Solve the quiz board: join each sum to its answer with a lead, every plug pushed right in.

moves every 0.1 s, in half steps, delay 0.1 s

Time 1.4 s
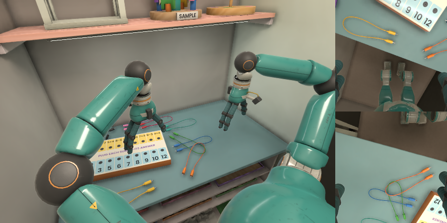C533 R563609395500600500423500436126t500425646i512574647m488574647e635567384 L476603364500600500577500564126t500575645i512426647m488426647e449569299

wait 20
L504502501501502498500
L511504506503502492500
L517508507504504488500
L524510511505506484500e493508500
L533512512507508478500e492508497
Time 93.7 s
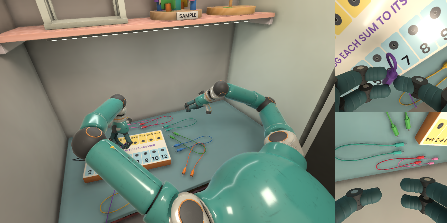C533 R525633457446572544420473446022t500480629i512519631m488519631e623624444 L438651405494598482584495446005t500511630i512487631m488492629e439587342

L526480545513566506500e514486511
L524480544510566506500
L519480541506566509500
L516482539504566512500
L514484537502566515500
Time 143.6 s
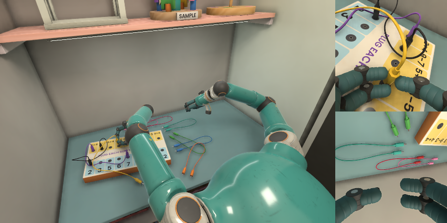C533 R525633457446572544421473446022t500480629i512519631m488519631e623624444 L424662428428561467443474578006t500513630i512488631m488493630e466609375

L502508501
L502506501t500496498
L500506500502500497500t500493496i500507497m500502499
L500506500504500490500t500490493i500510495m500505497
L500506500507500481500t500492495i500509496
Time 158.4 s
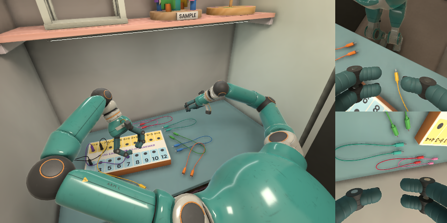C533 R525633457446572544421473446022t500480629i512519631m488519631e623624444 L463623369543587475432513428023t500520629i512481631m488480630e430583311

L499524513506506513500e494514513
L497532519508508517500e494518517
L496536526511510519500e493522519
L495540530515510521500e492528521
L494542536518510523500e490534522
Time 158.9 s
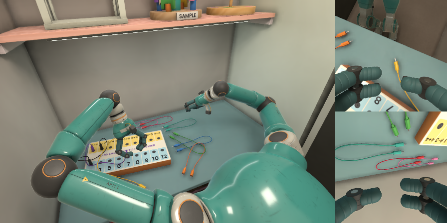C533 R525633457446572544420473446022t500480629i512519631m488519631e623624444 L462630374530593478426508433023t500520629i512481631m488480630e429587315

L495542542523512524500e490538522
L496538547527512524500e490542520
L496532552533510523500e490548520
L496524554536508521500e489552514
L498518556539508518500e490556512
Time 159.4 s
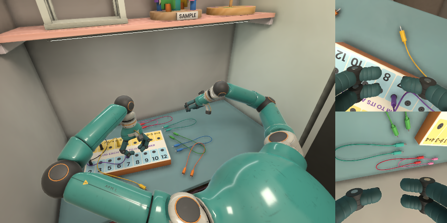C533 R525633457446572544421473446022t500480629i512519631m488519631e623624444 L460641386506600499419504442023t500520629i512481631m488480630e426598321

L498510556540506516500e488560507
Re500500500 L496500554542502515500e492558505
Re500500500 L493490548544500514500e494554498
L490484541541498510500e495554497
L489478536539496506500e495550492
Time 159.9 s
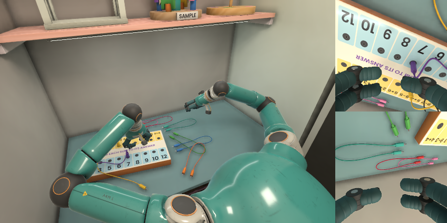C533 R525633457446572544420473446022t500480629i512519631m488519631e623624444 L458642402492593536415512449023t500520629i512481631m488480630e424614323

L486476529536494506500e496544491
L484476521530494505500e498538492
L486478515526494504500e498536492
L489482510521496504500e500528493
L492486505515496502500e500516493
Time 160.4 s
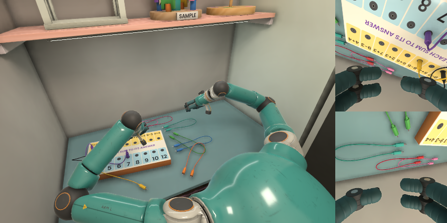C533 R525633457446572544421473446022t500480629i512519631m488519631e623624444 L455636410486578561416523450023t500520629i512481631m488480630e423626321

L494492501e499506494
hold
L499500502500500500500
hold
hold
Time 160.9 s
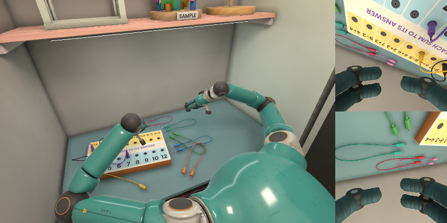C533 R525633457446572544420473446022t500480629i512519631m488519631e623624444 L453633411483572567417526451023t500520629i512481631m488480630e423628320

L503500495495510504500
L505500489487522509500
L504500479479536515500
L507502471470550521500
L510502466470558521500
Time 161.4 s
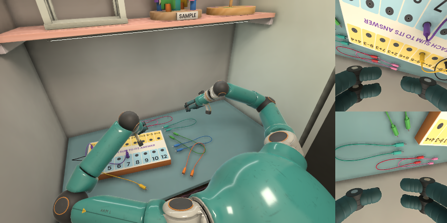C533 R525633457446572544421473446022t500480629i512519631m488519631e623624444 L454634409487576564411519459023t500520629i512481631m488480630e423626319

L510504462471560519500
L511506460473562516500
L511508460475564513500
L511510460477566509500
L511512460480566509500e499494494
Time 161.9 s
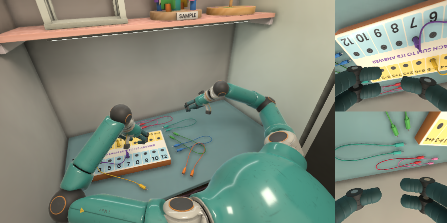C533 R525633457446572544421473446022t500480629i512519631m488519631e623624444 L458635397505590542402497518023t500520629i512481631m488480630e423622318

L511516460482568505500e499486490
L511518460482568503500e499480487
L511520460486568500500e499486487
L511524460488568497500e498502489
L511530460488568492500e497502486
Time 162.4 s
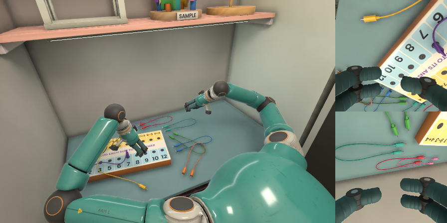C533 R525633457446572544420473446022t500480629i512519631m488519631e623624444 L461640385520596518432500573023t500520629i512481631m488480630e422619315

L511536460490568489500e499504490
L510542462492568486500
L511552464495568482500
L512572467497568479500
L508582472500562478500
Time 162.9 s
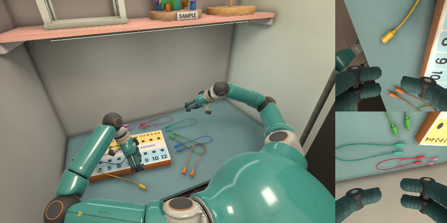C533 R525633457446572544421473446022t500480629i512519631m488519631e623624444 L465651374535593492491512599023t500520629i512481631m488480630e422624313

L505574482500540486500
L503554492499518494500
L501528498
hold
hold
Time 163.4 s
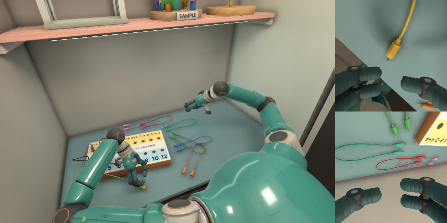C533 R525633457446572544421473446022t500480629i512519631m488519631e623624444 L466667369541589479524512596023t500520629i512481631m488480630e423634312

L500500500
L500502500
L497512501499500497500
L496524500499500494500e500508496
L493532500495500492500e500510496
L491534499495500492500
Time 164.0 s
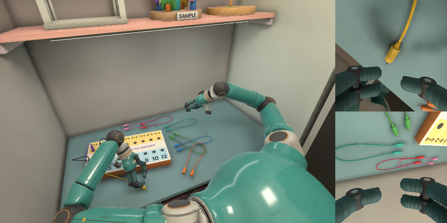C533 R525633457446572544421473446022t500480629i512519631m488519631e623624444 L466670369542588479524512596023t500520629i512481631m488480630e423635311

L493534500496502495500
L497530501498502496500
L500526500
L500520500
L500512500
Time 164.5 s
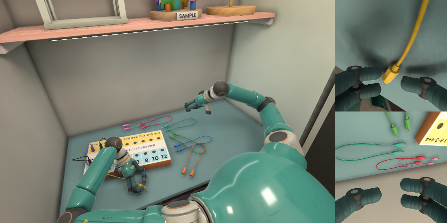C533 R525633457446572544421473446022t500480629i512519631m488519631e623624444 L464678369546585476525513596023t500520629i512481631m488480630e423639311

hold
hold
Lt500495500i500504500m500504500
Lt500494500i500510500m500505500
hold
Lt500497500i500504501m500505500
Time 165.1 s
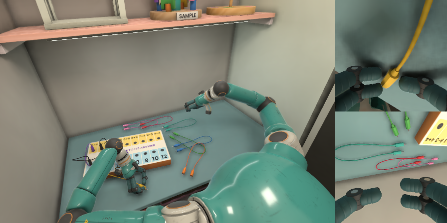C533 R525633457446572544421473446022t500480629i512519631m488519631e623624444 L464679369546585476525514596020t500518629i512481630m488482630e424640311

Li500504501m500505500
Lt500502500i500499501m500499500
Lt500499499i500502500m500501499
Lt500499498m500501498
Lt500496498i500504499m500504498
